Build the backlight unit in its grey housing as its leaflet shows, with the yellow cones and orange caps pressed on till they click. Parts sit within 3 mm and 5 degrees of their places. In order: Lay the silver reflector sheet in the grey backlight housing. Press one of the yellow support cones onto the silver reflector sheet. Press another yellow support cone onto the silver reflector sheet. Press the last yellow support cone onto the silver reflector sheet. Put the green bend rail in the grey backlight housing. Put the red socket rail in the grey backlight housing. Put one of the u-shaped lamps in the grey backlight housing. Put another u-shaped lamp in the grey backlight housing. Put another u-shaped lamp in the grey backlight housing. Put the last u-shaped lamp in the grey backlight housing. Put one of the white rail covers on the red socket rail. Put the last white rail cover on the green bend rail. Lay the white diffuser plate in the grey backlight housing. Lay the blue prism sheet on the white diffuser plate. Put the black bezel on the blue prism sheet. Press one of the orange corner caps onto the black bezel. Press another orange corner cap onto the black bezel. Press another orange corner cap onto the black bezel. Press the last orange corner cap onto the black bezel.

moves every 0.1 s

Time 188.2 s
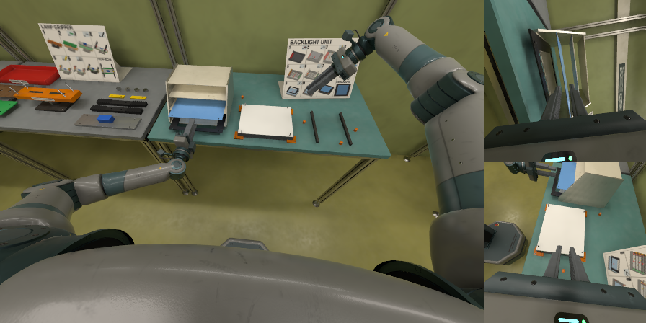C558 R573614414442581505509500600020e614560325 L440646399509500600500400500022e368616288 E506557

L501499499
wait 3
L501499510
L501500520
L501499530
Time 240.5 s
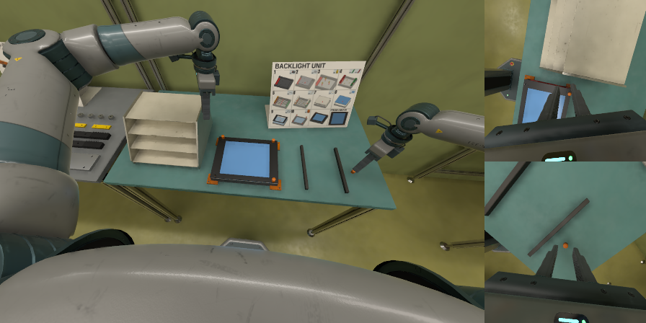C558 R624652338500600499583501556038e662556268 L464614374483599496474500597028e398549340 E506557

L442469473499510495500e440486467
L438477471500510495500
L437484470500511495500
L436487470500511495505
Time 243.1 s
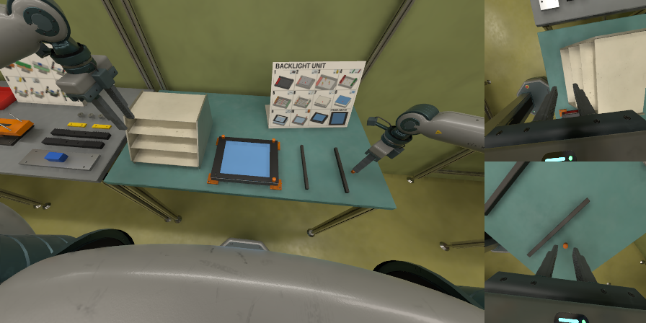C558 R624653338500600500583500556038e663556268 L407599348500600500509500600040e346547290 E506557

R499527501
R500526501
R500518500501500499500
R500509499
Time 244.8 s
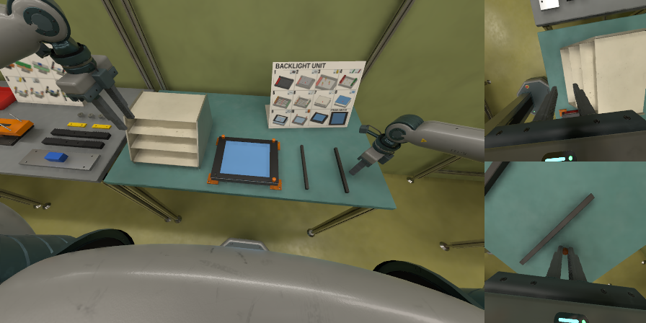C558 R624662339501600500583499556014e661560271 L407599348500600500509500600040e346547290 E506557

R497468499
R487453499500497500500
R473451497500493500500
R455461497500488500500
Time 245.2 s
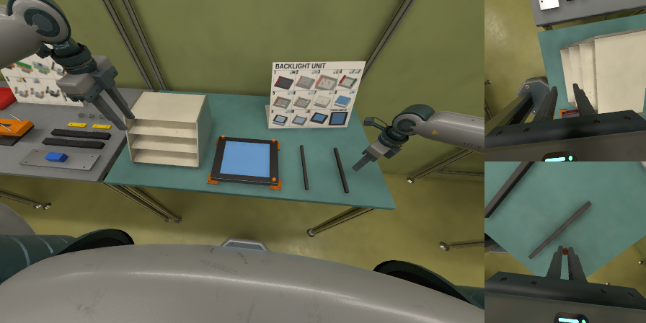C558 R621651339501600501582499558014e662556269 L407599348500600500509500600040e346547290 E506557

R441475496499485500500
R433488496499483501500e484495538
R429495495499482501500e479498544
R429498494500482501500e476499546
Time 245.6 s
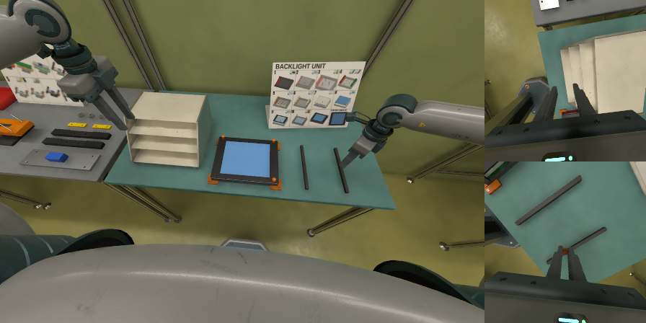C558 R601645338501600500570499571014e658554279 L407599348500600500509500600040e346547290 E506557

R429498494500482501500e473500548
R429497494500482501500e469499550
R429497494500482501500
R429498494500482501500
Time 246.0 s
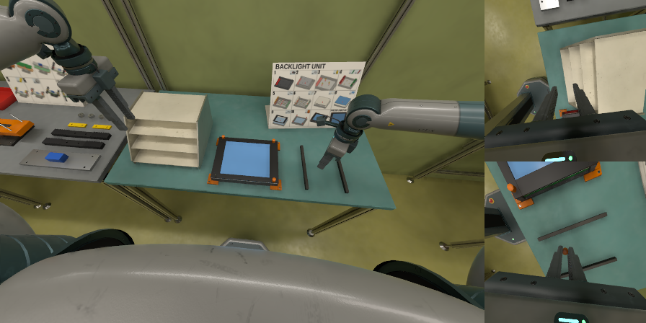C558 R578644336500600500554500584014e648553295 L407599348500600500509500600040e346547290 E506557

R429498494500482500500
R429498494500482500500
R428497495500482501500e446502551
R428498495500482501500e444502548
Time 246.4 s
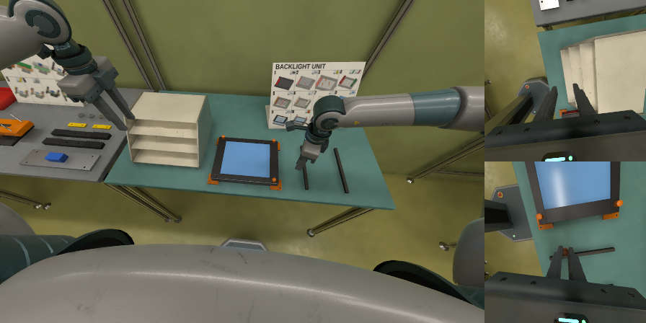C558 R555644334501600500536500593014e633555312 L407599347500600500509500600040e346547290 E506557

R429498495500482501500e441500545
R429498495500482501500
R430497494500482501500
R430498494500482501500
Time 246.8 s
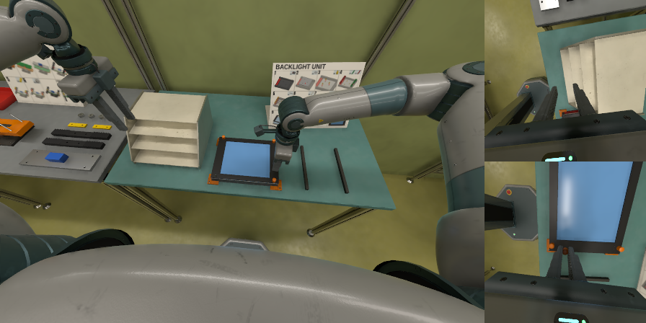C558 R534644333500600500518500598014e613555326 L407600347500600500509500600040e346547290 E506557

R430497494500482501500
R429498494500482501500e431503526
R429497495500482501500e429501522 Le501502502
R429497495500482501500e429501518
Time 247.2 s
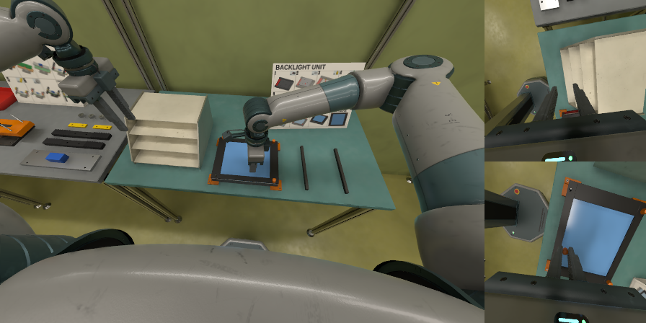C558 R508644331500600499495501600014e591557335 L407600347500600500509500600040e346548289 E506557

R430498495500482501500e430501514
R430497495501482501500e430503509
R433499494501483501500e431506506 Le501503503
R447508495501487501500e445511502
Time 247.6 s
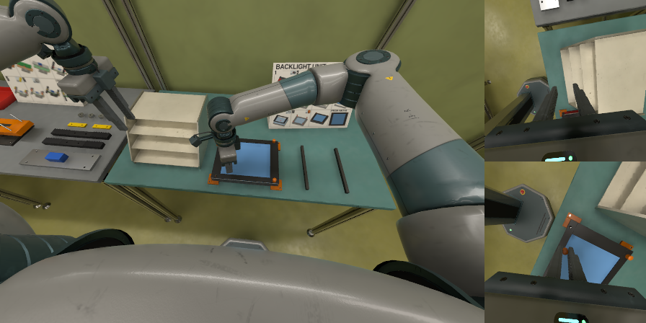C558 R485643330500600499475501597014e568557339 L407600347500600500509500600040e347548290 E506557

R465518496501491501500
R483518498
R494510499500498501500
hold
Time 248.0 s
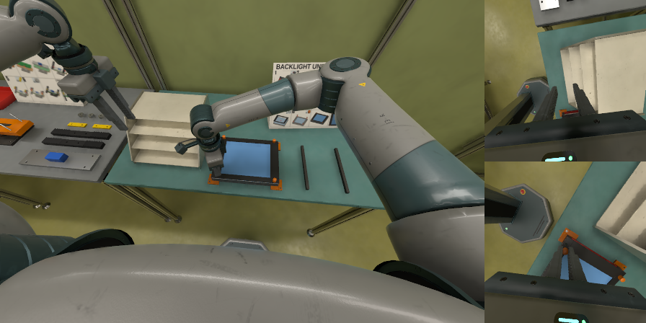C558 R476647329500600500468500595014e559560339 L408600347500600500509500600040e347548290 E506557

hold
hold
hold
R500501499
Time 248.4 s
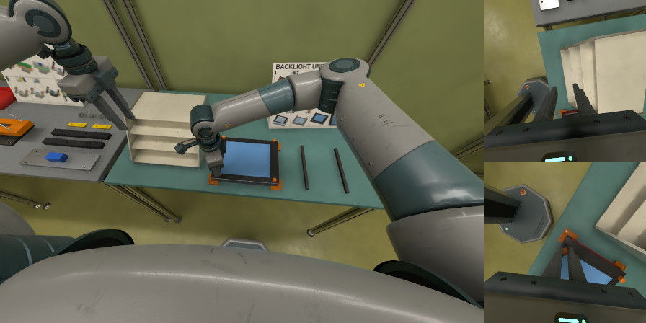C558 R476648329500600499468500595014e558561339 L407599347500600500509500600040e347548290 E506557

R499502498
R498504498
R497504498
R496505498
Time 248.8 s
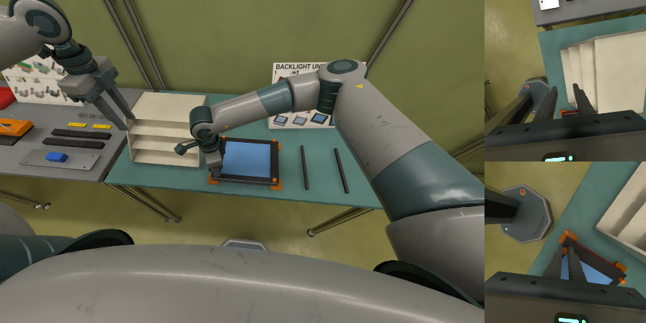C558 R475649329500600499468500595014e557561339 L407599347500600500509500600040e347548290 E506557

R496505498
R498505498
R499505498
R501506498
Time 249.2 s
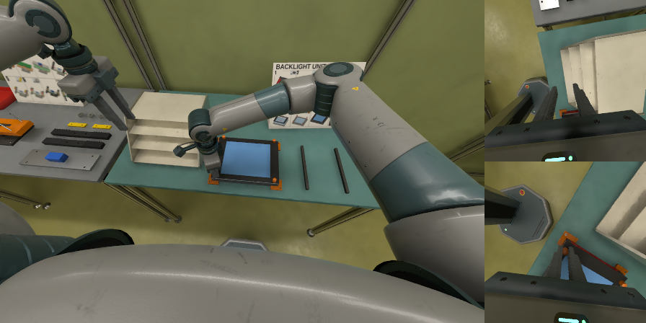C558 R474650329500600499468500595014e556563338 L407600347500600500509500600040e347548290 E506557

R501506499
R501507499
R501506499
R501506499
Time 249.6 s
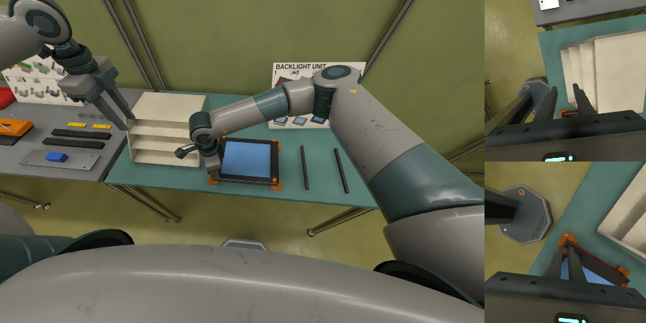C558 R474653329500600499468500595014e556564338 L407599347500600500509500600040e347548290 E506557

R501506499
R501507499
hold
hold
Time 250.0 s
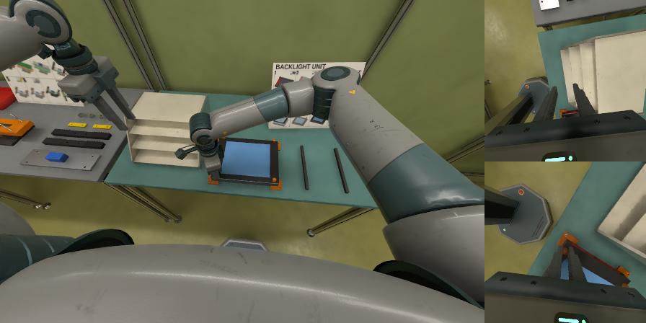C558 R474654329500600500468500595014e556565339 L407600348500600500509500600040e347548290 E506557

R501503499
R501500499500500500514
R501500499500500500510
hold
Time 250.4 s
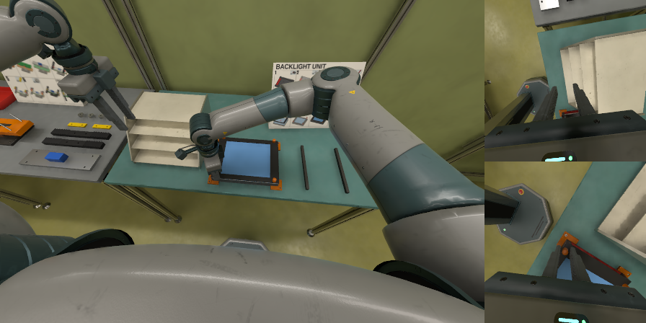C558 R474654329500600500468500595024e556565338 L407600347500600500509500600040e347548290 E506557

hold
R501495498
R501484499
R502470501500500500510
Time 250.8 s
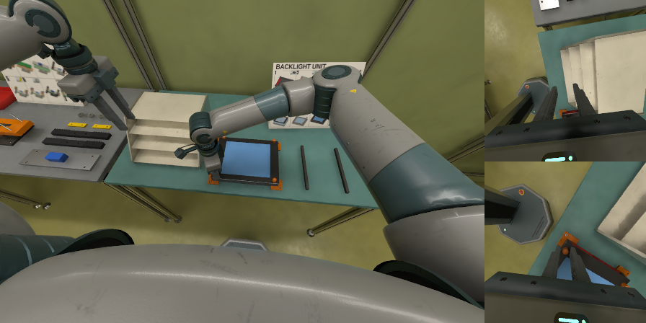C558 R474652329500600500468500595024e556564338 L407599347500600500509500600040e347548290 E506557

R509459513
R518454524500500500519
R526453535
R530454540500500500510
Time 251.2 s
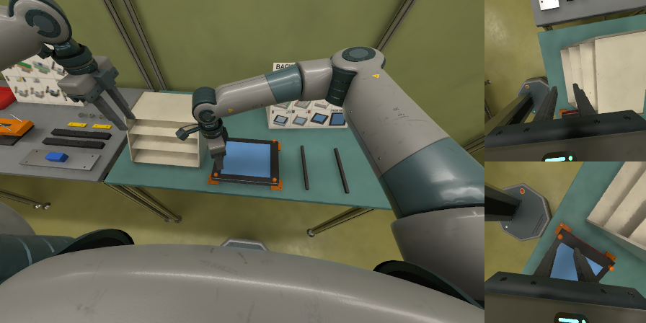C558 R479637337500600500468500595053e562555339 L407599347500600500509500600040e347548290 E506557

R531454542
R529455541500500500507
R527458538
R523464533
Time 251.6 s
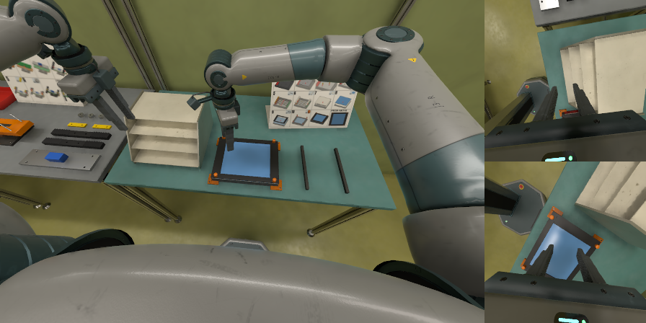C558 R488623350499600500468500595060e572546338 L407599347500600500509500600040e347548290 E506557

R517476521
R509487511
hold
hold
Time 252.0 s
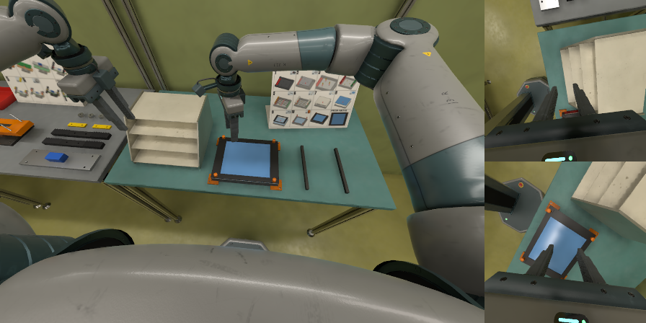C558 R491619355499600500468500595060e575543338 L407599347500600500509500600040e347548290 E506557

R501499499
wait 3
R502500499
hold
R502500498
R502499498
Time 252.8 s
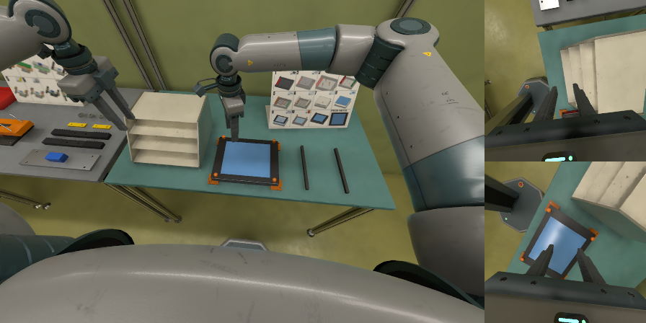C558 R491619355500600500468500595060e575543338 L407599347500600500509500600040e347548290 E506557

hold
hold
hold
hold
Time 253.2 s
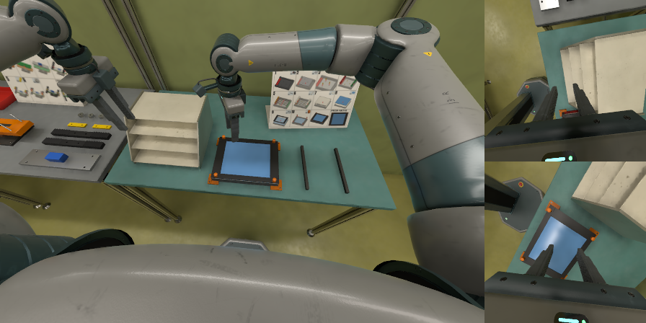C558 R492619355500600500468500595060e575543338 L407599347500600500509500600040e347548290 E506557

hold
hold
hold
hold
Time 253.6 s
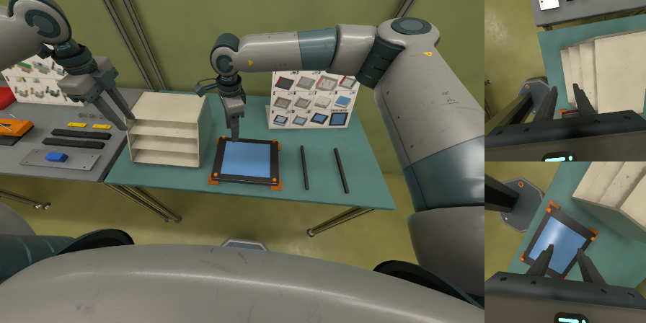C558 R492619355500600500468500595060e575543338 L407599347500600500509500600040e347548290 E506557

done
